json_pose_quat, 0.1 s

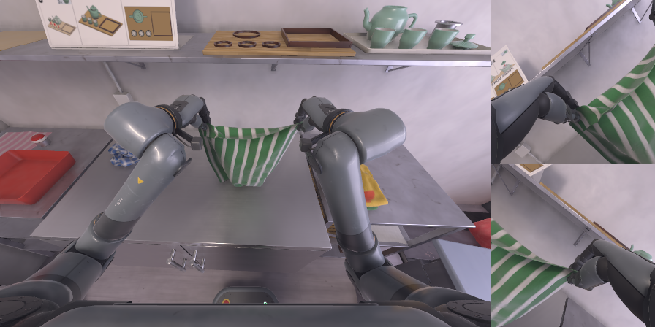R 523 -153 403, 51 9 -86, 85 11 52, 0, tips 14 43 123, 24 49 125, 6 52 126, -13 47 121. L 533 122 401, 50 -11 -86, -84 21 -51, 0, tips 16 -39 125, 24 -54 126, 6 -53 126, -13 -48 121. Base. Head 0 49. Camera 129 1 684, 66 0 -75, 0 -100 0
{"right": {"position": [0.523, -0.153, 0.403], "rotation": [0.168, 0.634, 0.725, 0.210], "gripper": 0.000, "thumb": [0.014, 0.043, 0.123], "index": [0.024, 0.049, 0.125], "middle": [0.006, 0.052, 0.126], "ring": [-0.013, 0.047, 0.121]}, "left": {"position": [0.533, 0.122, 0.401], "rotation": [0.167, -0.595, 0.759, -0.204], "gripper": 0.000, "thumb": [0.016, -0.039, 0.125], "index": [0.024, -0.054, 0.126], "middle": [0.006, -0.053, 0.126], "ring": [-0.013, -0.048, 0.121]}, "base": [0.000, 0.000, 0.000], "head": [0.000, 0.849]}

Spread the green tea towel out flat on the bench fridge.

{"right": {"position": [0.520, -0.151, 0.410], "rotation": [0.174, 0.622, 0.735, 0.206], "thumb": [0.022, 0.077, 0.105], "index": [0.022, 0.028, 0.113], "middle": [0.006, 0.038, 0.119], "ring": [-0.013, 0.047, 0.120]}, "left": {"position": [0.532, 0.122, 0.409], "rotation": [0.171, -0.599, 0.753, -0.210], "thumb": [0.022, -0.081, 0.104], "index": [0.022, -0.030, 0.115], "middle": [0.006, -0.039, 0.119], "ring": [-0.012, -0.048, 0.121]}, "head": [-0.002, 0.849]}
